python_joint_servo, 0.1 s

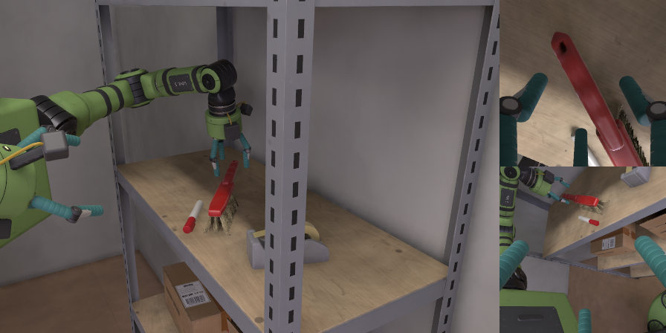R joints 45 47 -7 144 -74 73 28, 323 -57 235, 18 91 -38, 86 -34 -39, 102. L joints -33 94 45 112 -94 105 121, 372 470 85, 1 22 -98, 99 13 4, 76. Torso joints 871. Camera 689 -530 462, -24 91 -34, 97 25 0
right.servo_j([0.783, 0.823, -0.125, 2.510, -1.300, 1.267, 0.496])
right.gripper.move(0.102)
left.servo_j([-0.568, 1.642, 0.785, 1.960, -1.642, 1.826, 2.108])
left.gripper.move(0.076)
torso.move(0.871)

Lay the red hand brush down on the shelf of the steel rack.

right.servo_j([0.786, 0.822, -0.128, 2.512, -1.302, 1.267, 0.500])
left.servo_j([-0.466, 1.554, 0.854, 2.040, -1.670, 1.881, 2.091])
